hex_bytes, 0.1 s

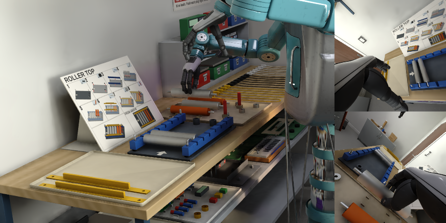R 58 504 2171, -9 98 -15, -49 -18 -85, 27, tips 15 26 124, 22 67 125, 5 68 125. L 99 287 1713, 0 100 0, 100 0 0, 96, tips 15 12 123, 21 -106 124, 4 -106 125. Base. Camera 623, -2 26 97, 100 8 0

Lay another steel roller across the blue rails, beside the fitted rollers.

85D90A8367E37FD800E06800800800800800800800800800800800800800800800000800800800800800800800800800800800800
